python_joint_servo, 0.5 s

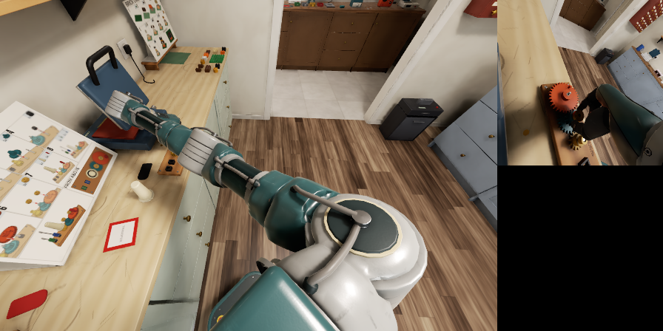R joints 69 0 -34 30 -4 -105 102, 707 -176 67, -1 0 -100, -4 -100 0, 10, tips 15 30 124, 15 65 126, 7 45 63, -10 43 56, -22 42 51. Torso joints 680. Base. Camera 111 -52 573, 45 -40 -80, -66 -75 0
arm.servo_j([1.209, -0.004, -0.599, 0.525, -0.071, -1.834, 1.784])
arm.gripper.move(0.010)
arm.move_thumb(0.015, 0.030, 0.124)
arm.move_index(0.015, 0.065, 0.126)
arm.move_middle(0.007, 0.045, 0.063)
arm.move_ring(-0.010, 0.043, 0.056)
arm.move_little(-0.022, 0.042, 0.051)
torso.move(0.680)
base.move(0.000, 0.000, 0.000)

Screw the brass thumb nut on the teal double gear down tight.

arm.servo_j([1.048, 0.169, -0.685, 0.971, 0.022, -1.790, 1.462])
arm.gripper.move(0.017)
arm.move_thumb(0.015, 0.025, 0.124)
arm.move_index(0.015, 0.068, 0.126)
arm.move_little(-0.021, 0.041, 0.052)
